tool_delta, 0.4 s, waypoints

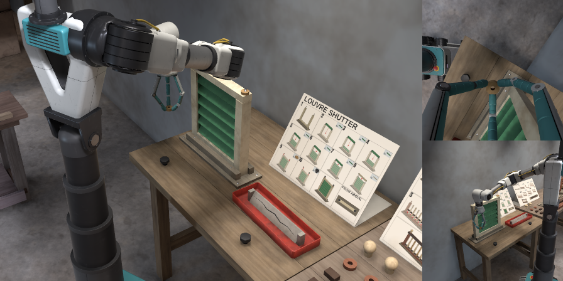R -155 1021 1725, 0 100 0, 82 0 57, 21, tips 0 -17 198, 14 8 199, -15 9 199. Base. Camera 1206, 0 56 83, 100 0 0

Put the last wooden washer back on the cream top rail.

R488535344501499500485t500511497i484493494m517490494 B500500500
